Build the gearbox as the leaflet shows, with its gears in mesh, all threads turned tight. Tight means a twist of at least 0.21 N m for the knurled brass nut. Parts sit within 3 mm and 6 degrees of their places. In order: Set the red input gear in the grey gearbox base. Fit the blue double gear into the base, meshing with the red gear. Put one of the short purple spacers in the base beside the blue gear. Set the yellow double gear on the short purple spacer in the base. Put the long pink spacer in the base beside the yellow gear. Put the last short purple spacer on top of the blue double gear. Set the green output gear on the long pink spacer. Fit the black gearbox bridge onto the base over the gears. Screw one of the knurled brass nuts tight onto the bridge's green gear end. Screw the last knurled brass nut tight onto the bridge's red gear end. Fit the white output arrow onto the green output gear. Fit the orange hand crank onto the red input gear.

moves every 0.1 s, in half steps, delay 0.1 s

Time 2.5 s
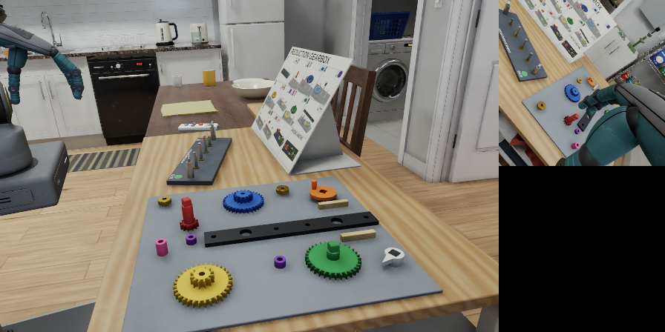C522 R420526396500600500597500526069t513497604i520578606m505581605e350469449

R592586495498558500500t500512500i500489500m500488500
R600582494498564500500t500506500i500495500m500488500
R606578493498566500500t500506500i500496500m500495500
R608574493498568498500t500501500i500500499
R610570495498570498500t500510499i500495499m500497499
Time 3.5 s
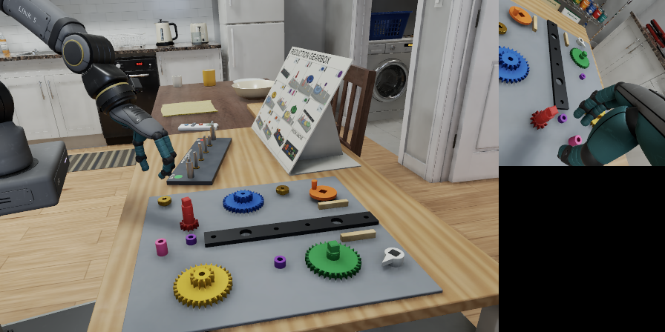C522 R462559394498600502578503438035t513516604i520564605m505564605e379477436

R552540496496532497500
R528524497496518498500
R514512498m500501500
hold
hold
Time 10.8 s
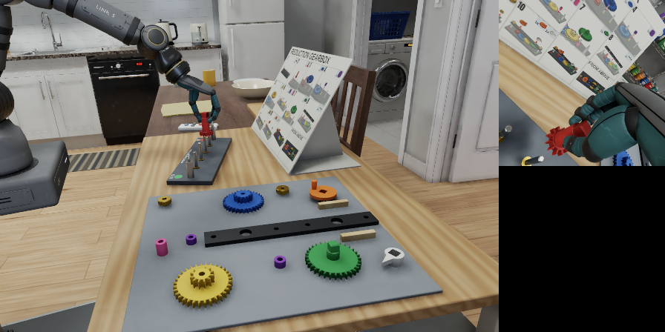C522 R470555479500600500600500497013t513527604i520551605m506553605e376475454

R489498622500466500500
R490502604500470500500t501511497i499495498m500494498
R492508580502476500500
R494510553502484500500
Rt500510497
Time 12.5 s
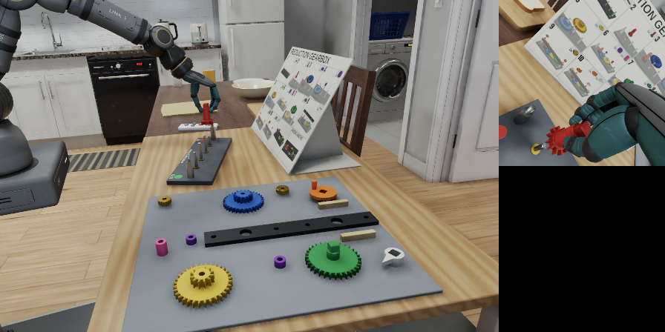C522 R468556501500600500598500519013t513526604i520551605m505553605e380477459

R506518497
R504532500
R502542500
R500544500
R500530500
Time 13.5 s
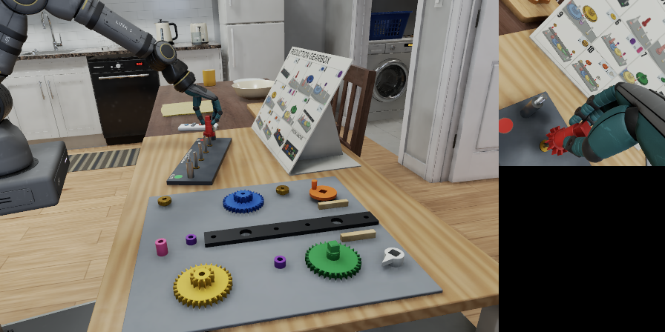C522 R468566501500600500598500520013t513526604i520551605m505553605e383480461

hold
hold
R500518498
R500534498
R500538500
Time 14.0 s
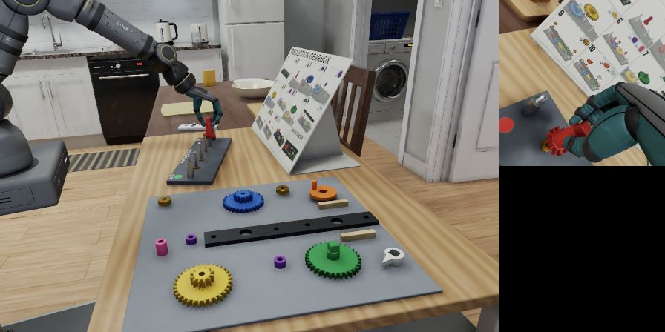C522 R468568501500600500598500519013t513526604i520551605m505553605e384481462

R502528500
R502516500
R502508498
Rm500494497
Rt501513496i499495498
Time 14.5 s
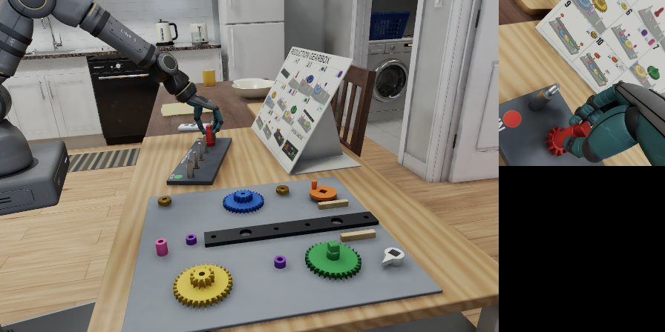C522 R468573501500600500598500520013t513526604i520550605m505552605e385482464

Rt501514496i499494498m500493497
Rt501515495
Rt500508498i500497499m500496498
Rt499500500i500501500m499500500
R502498500t500499500m500501500
Rt500498500i500502500m500502500
Rt500498500i500502500m500502500
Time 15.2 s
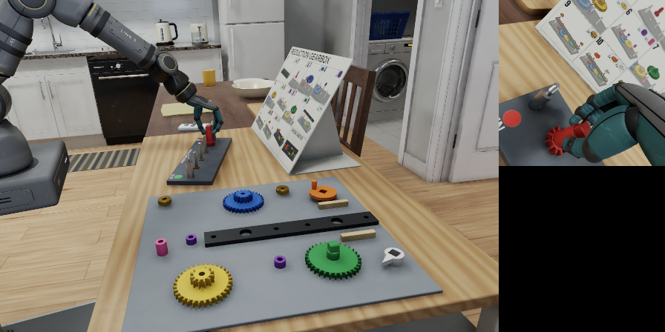C522 R468573501500600500598500520015t513524605i520552605m505553605e385482463

Rt500498500i500503500m500503500
Rt500491500i500509500m500509500
Rt500487500i500515500m500514500
Rt500486500i500516500m500515500
hold
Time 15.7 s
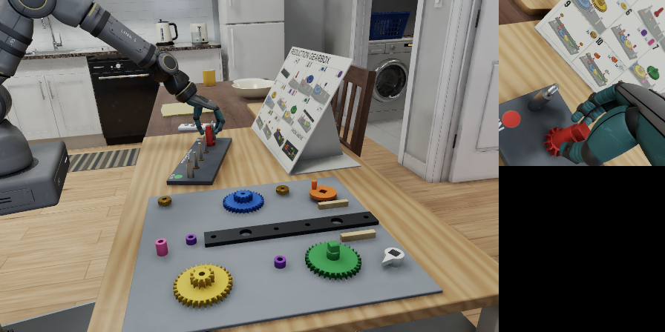C522 R468573501500600500598500520036t513514605i520563605m505564605e385482463

hold
hold
hold
hold
R500488498
R500468498
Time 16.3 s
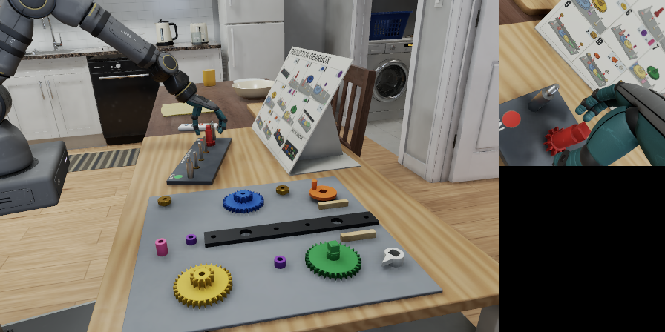C522 R468573501500600500598500520051t513507605i520571605m505571605e385482463

R504450485
R511442460500504500500
R522450429500506500500
R530466400500508500500
R536482379500510500500
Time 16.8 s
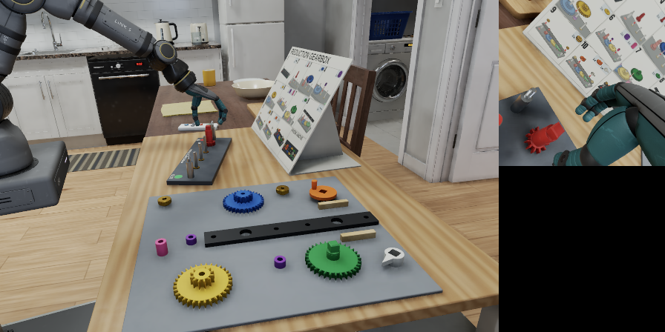C522 R471563491500600500599500517051t513507605i520571605m505571605e383479456

R538492368500512500500
R540500364500512500500
R540506366500512500500
R540510364500512500500
R538512366500512500500
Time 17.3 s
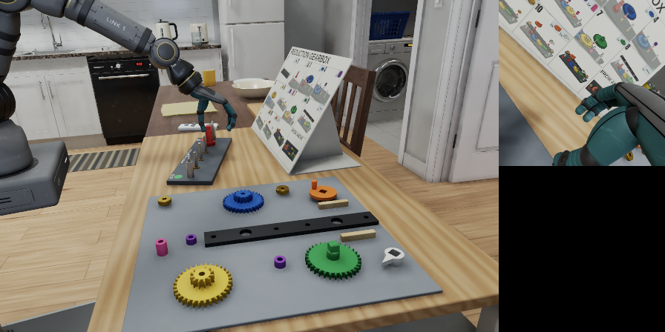C522 R479562466500600500600500509051t513507605i520571605m505571605e385480446

R538514366500512500500e525524439
R538518366498512500500e527528438
R538520366498514500500
R538522366500512500500
R537526373500512500500
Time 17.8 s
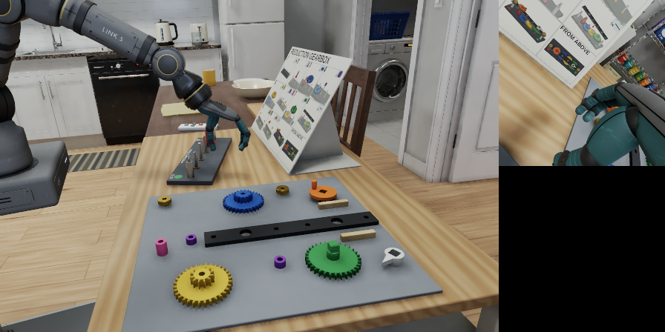C522 R487566438500600500600500500051t513507605i520571605m505571605e391486433

R535528377500512500500
R532528397500510498500
R523528421500508498500
R514522450
R507512475
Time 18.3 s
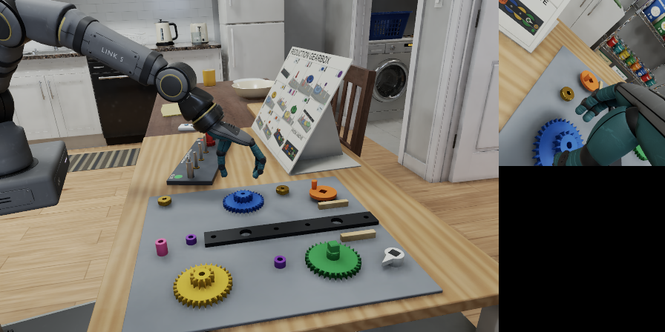C522 R494572416500600500600500493051t513507605i520571605m505571605e396495424

hold
hold
hold
R500500500
hold
hold
hold
R500500502
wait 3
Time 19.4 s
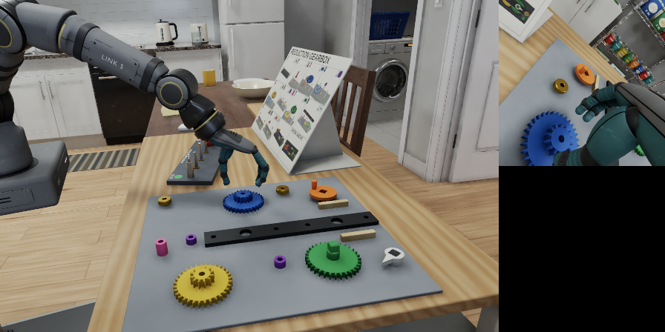C522 R494573414500600500600500492051t513507605i520571605m505571605e397495423

R500518500
R500538500
R500544500500500502500
R500536500
R500520500
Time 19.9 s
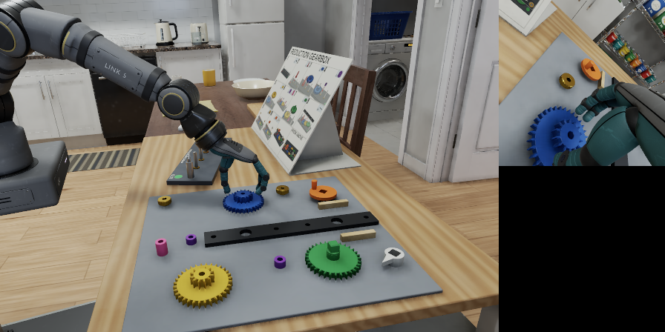C522 R494579414500600500600500492051t513507605i520571605m505571605e398498423

hold
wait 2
Rt500504500i500496500m500497500
Rt500506500i500494500m500495500
hold
Rt500505500i500495500m500495500
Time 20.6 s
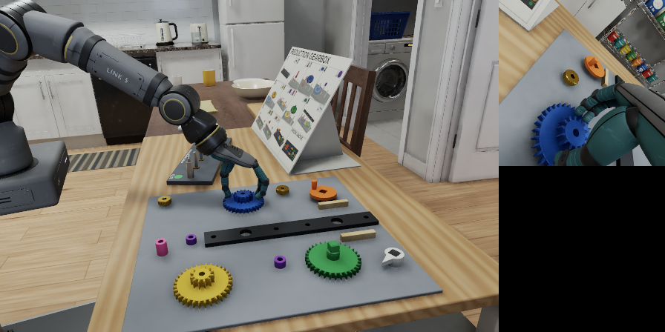C522 R494580414500600500600501492044t513511605i520567605m505568605e399498423

Rt499504500i500495500m500495500
Rt499504500
Rt500504500i500496500m500496500
Rt500499500i500496500m500501500
Rm500501500
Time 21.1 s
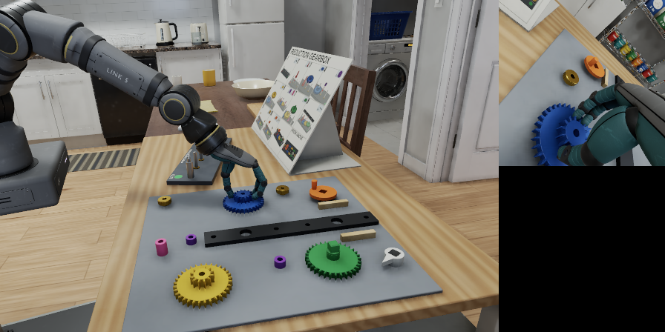C522 R494580414500600500600500492034t513515605i520561605m505563605e399498423

Rt500506499i500499500m500498499
Rt501514498i499498500m500494499
Rt501517496i499497499m500493498
R500498502t501511498m500495499
R499480506t500510498i500494499m500493499
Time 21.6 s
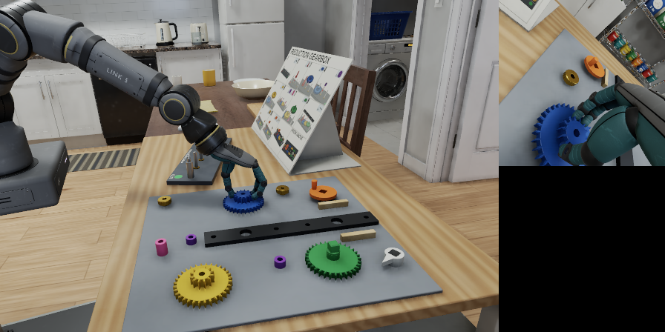C522 R494580414500600500600500492031t513518604i520560605m505563605e399498423

R494460517
R485442544
R472438572
R463444597t501512498m500492498
R459452612t501514497i499494499
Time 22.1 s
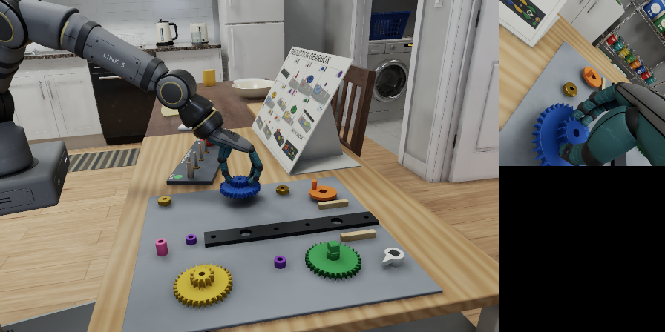C522 R491571422500600500600500492031t513518604i520560605m505562605e394489429

R458462616t501516496i499493498m500491497
R456466618
R456472620
R454476620
R456480620
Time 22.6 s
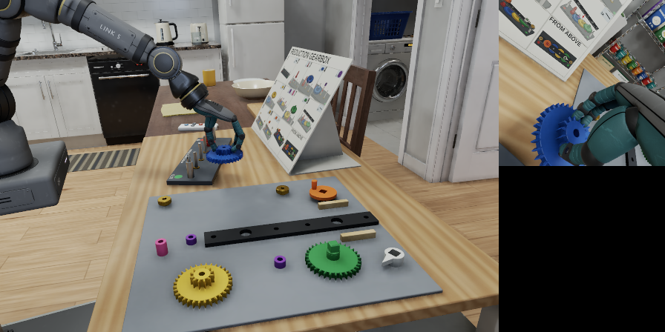C522 R482563447500600500600500492030t513518604i520559605m506562605e386480444

R456482620
R456484622
R454486622
R458492616e476492535
R460496606
